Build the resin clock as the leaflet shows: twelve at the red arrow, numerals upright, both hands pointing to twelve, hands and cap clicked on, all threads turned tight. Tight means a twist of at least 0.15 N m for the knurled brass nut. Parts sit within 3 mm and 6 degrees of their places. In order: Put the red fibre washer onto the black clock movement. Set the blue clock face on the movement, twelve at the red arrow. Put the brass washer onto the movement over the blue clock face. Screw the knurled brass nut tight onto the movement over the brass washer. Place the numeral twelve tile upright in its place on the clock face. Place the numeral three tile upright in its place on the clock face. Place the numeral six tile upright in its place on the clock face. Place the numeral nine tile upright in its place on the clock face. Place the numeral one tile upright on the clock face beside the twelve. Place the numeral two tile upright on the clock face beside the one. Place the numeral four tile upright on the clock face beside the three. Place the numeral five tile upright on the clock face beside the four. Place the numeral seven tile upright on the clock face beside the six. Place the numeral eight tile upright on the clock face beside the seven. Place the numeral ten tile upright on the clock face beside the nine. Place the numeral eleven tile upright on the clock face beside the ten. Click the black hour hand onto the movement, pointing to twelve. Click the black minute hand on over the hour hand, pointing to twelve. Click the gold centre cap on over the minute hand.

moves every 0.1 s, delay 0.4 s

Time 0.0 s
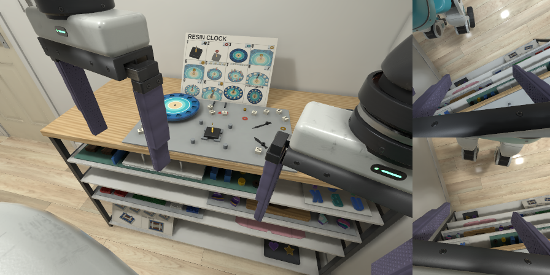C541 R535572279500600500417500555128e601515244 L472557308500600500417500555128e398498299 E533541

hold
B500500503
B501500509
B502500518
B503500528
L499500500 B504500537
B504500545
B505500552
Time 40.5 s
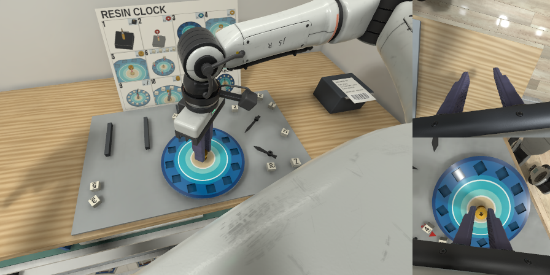C552 R499613322500600500454500411024e573535336 L377597285500600500418500443050e377524210 E468552

hold
R501502500500523500500e501498500
R501502500500547500500
R501502500500554500500
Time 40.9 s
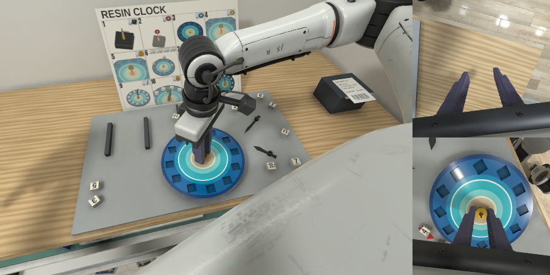C552 R499615322500600500454500411024e572536336 L377597285500600500418500443050e377524210 E468552

R501502500500554500500
R501502500500555500500e500499500
R501502500499555500500
R501502500499555500500
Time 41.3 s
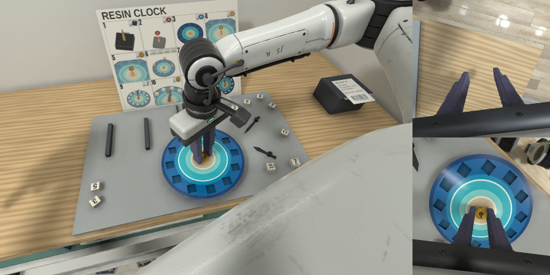C552 R499616322500600500420500440024e572536336 L377598285500600500418500443050e377524210 E468552

R501502500500555500500
R501502500500555500500e500500500
R501502500500555500500 Le500503501
R501502500500555500500e501500500
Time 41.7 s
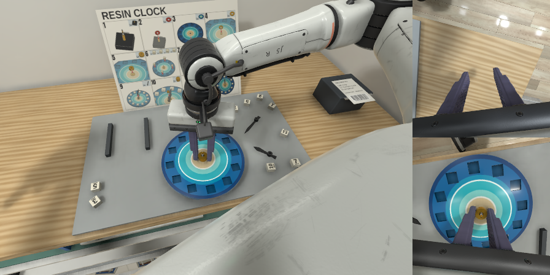C552 R499616322500600500402500519024e572537336 L377598285500600500418500443050e377524210 E468552

R501502500499555500500
R501502500500555500500
R501502500500555500500
R501502500499555500500e501500500
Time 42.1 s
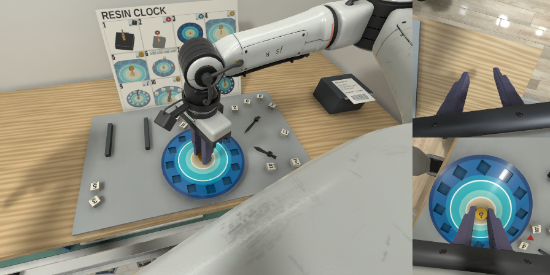C552 R499615322500600500448499585024e572537336 L377597285500600500418500443050e377524210 E468552

R501502500500555500500
R501501500500555500500
R501501500499555500500e500500499
R501500500499555500500
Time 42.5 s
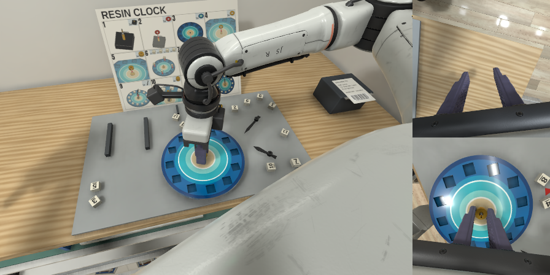C552 R499616322500600500529500596024e572538336 L377597285500600501418500443050e377524210 E468552

R501500500500554500500
R501501500500554500500
R501501500500554500500
R500501500500555500500e499498500
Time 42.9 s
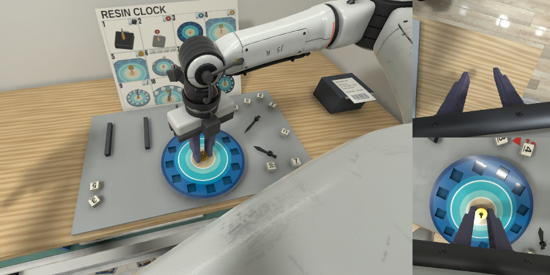C552 R499614322500600500591500542024e572536336 L377596285500600500418500443050e377523210 E468552

R501500500499553500500
R501500500500542500500
R501500500500528500500
R500500500500515500500
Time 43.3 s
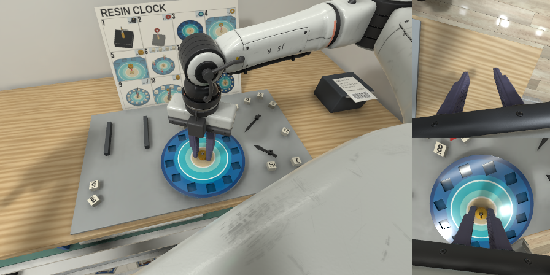C552 R499614322500600500592501462024e573537336 L377596285500600501418500443050e377523210 E468552

hold
hold
R501500500500499500510
R501500500500499500508
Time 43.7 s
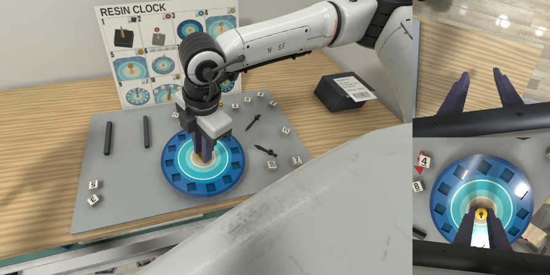C552 R499614322499600500558500419024e573536336 L377595285500600500418500443050e377523210 E468552

hold
hold
R500500500500496500500
R499500500500476500500
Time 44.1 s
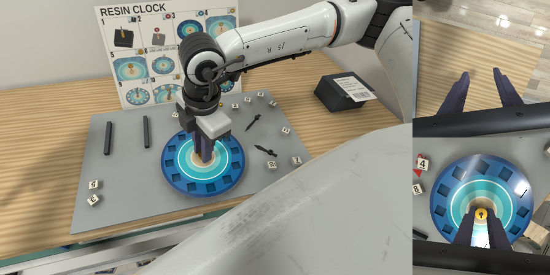C552 R499614322500600500557500418024e573536336 L377595285500600500418500443050e377523210 E468552

R499500500500454500500
R500500500500444500500
R500500500500443500500e499498500
R500500500500443500500
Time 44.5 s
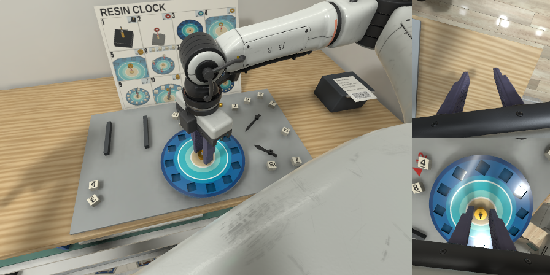C552 R499614322500600500563500422032e573536336 L377595285500600500418500443050e377523210 E468552

R500500500500442500500
R500501500500442500500
R500500500500443500500e500497500
R500500500500443500500
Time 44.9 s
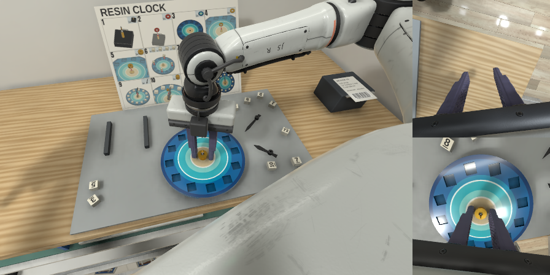C552 R499614322500600500600500495032e573537336 L377595285500600500418500443050e377524210 E468552

R500500500500442500500
R500500500500442500500
R500500500500443501500e500497499
R500500500500443500500
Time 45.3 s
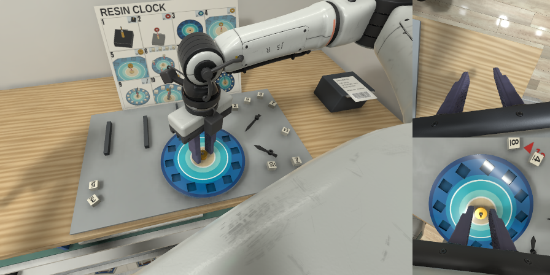C552 R499614322500600500567500574032e572536336 L377595285500600500418500443050e377523210 E468552

R500499500500443500500
R499499500500442500500
R500501500500442500500e499497500
R500501500500443500500
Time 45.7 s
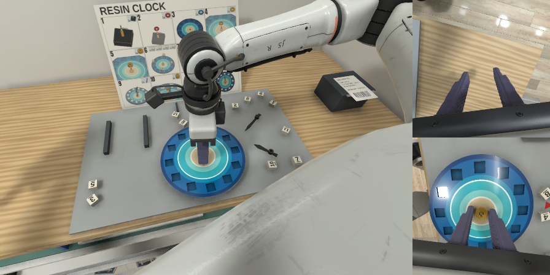C552 R499613322500600500486500599032e572535336 L377594285500600500418500443050e377523210 E468552

R500500500500443500500
R500500500500442500500
R500500500500442500500
R500500500500443500500e499498500
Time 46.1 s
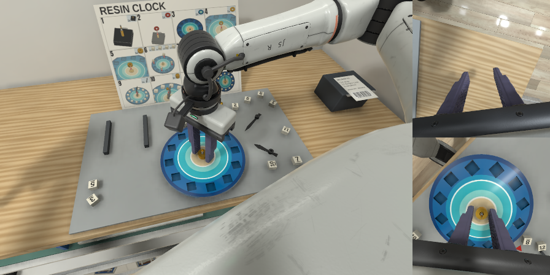C552 R499613322500600500414500551032e572535336 L377594285500600501418500443050e377523210 E468552

R500500500500443499500
R500500500500442500500
R500500500500445500500
R500500500500456500500e499497500
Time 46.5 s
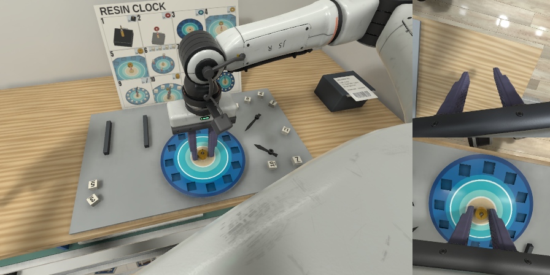C552 R499614322499600500406500466032e573536336 L377595285500600500418500443050e377523210 E468552

R500500500500470500483
R500500500500484500500
hold
hold
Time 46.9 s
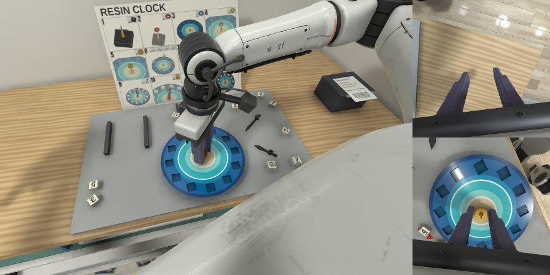C552 R499614322500600500462500407032e573536336 L377595285500600500418500443050e377523210 E468552

hold
hold
R500500500500525500500
R500500500500549500500
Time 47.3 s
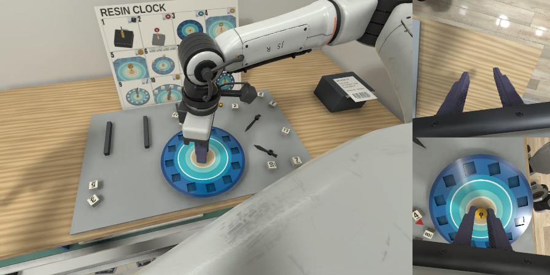C552 R499614322500600500482500402024e572535336 L377595285500600500418500443050e377523210 E468552

R500500500500557500500
R500500500500558500500e501498500
R500500500500558500500
R500500500500557500500
R500500500500557500500
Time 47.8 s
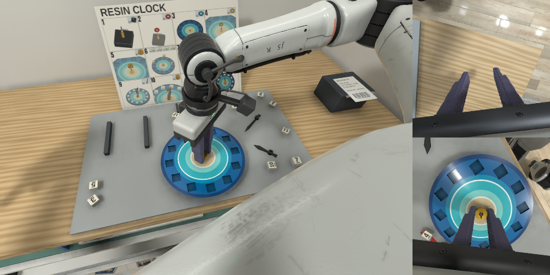C552 R499614322500600500439500421024e573536336 L377595285500600500418500443050e377523210 E468552

R501500500500558500500e500499500
R501500500500558500500
R501500500500557500500
R501500500500557499500e498499500
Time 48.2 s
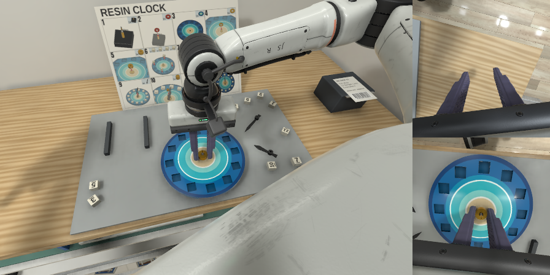C552 R499614322500600500400500497024e573536336 L377596285500600500418500443050e377523210 E468552

R501500500500558500500
R501500500500558500500
R501500500499558500500
R501500500500558500500e500498500
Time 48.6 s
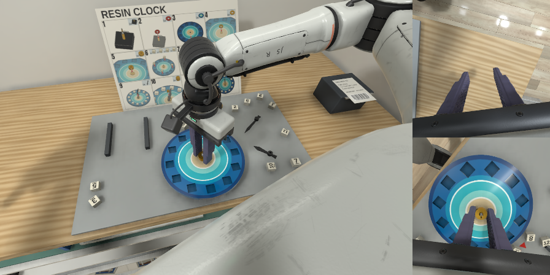C552 R499615322500600500434500575024e573537336 L377597285500600500418500443050e377524210 E468552

R501500500500558500500
R501500500499557500500
R501500500499557500500
R501500499500558499500e498499500
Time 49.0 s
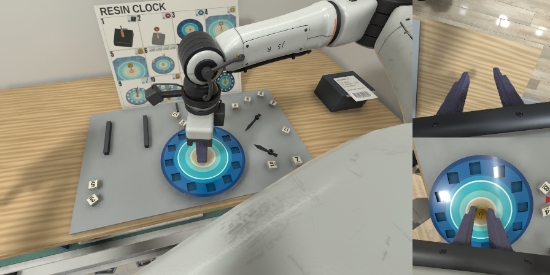C552 R499614322499600500517500599024e573536336 L377595285500600501418500443050e377523210 E468552

R501500499500558499500 Le500500501
R501500499500557500500
R501500499500557500500
R500500499499558500500
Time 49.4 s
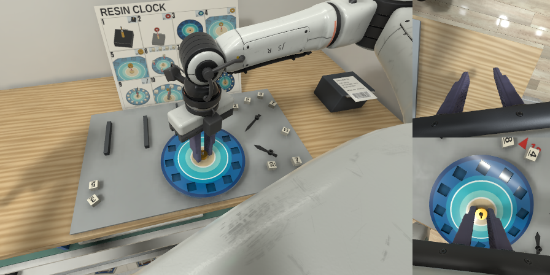C552 R499614322499600500587501549024e573536336 L377595285500600500418500443050e377523210 E468552

R500500499499556500500
R500500499500544500500
R500500499500530500500
R500500500500516500500
